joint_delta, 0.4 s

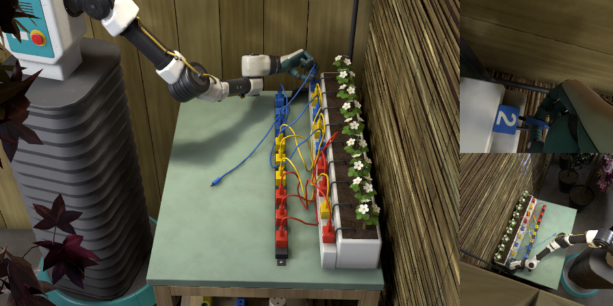R joints 2 38 56 -65 -40 52, 402 -697 124, -11 -93 -35, 95 -20 24, 0, tips 17 35 105, 19 56 107, 6 45 62, -10 43 56, -22 42 51. Torso joints 439. Base. Camera -1282 -990 1242, 71 26 -65, 31 -95 -4

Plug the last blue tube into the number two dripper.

R493503517519494482501t505521487i504481488m500500500r500501499l500500500 B500500500
